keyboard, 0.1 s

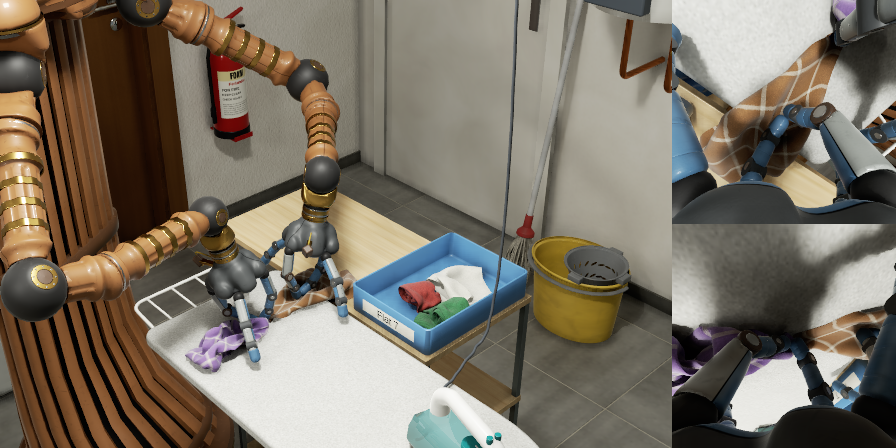R -201 1231 1640, 28 96 4, 96 -28 10, 0, tips 0 -1 174, 146 0 157, 10 15 179, -146 0 157. L -104 1230 1747, -19 97 -17, -73 -26 -63, 0, tips 0 12 179, 139 0 161, 0 -5 175, -140 0 160. Base. Camera 2124, -1 52 86, 100 2 0

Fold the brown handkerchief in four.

R> a1 s1 L> thumb 0 -1 0
